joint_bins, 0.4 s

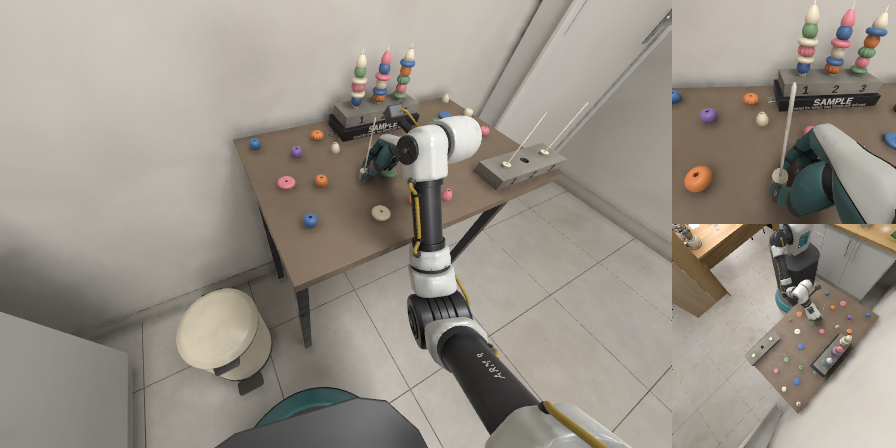R joints 51 15 110 28 -98 38, 638 -228 27, 13 49 -86, 96 -27 0, 6, tips 15 32 124, 16 63 125, 6 43 72, -10 40 64, -21 39 57. Torso joints 138. Base. Head -14 37. Camera 207 -24 409, 59 -19 -79, -24 -97 6

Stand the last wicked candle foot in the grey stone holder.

136 146 123 143 128 136 0 128 128 128 128 128 128 128 128 125 128 128 124 128 129 125 128 128 128 128 128 128
